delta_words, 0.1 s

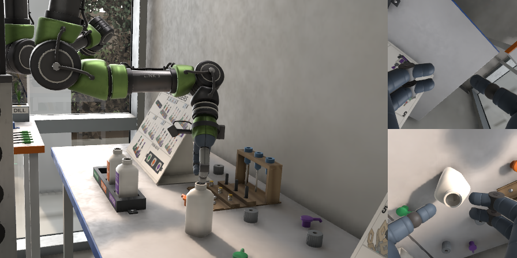R 35 329 1012, 0 100 4, -3 -4 100, 42, tips 0 -30 130, 12 29 131, -12 29 131. L -387 222 1630, 0 100 0, -87 0 50, 45, tips 0 32 130, 12 -31 131, -12 -31 131. Base. Camera 464, 1 20 98, 100 -5 0

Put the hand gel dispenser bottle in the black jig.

R left 1 down 15 away 1 tipaway 0t500500500i500501500m500500500 L right 0 close 1t500500500i500500499m500500499 B500500500
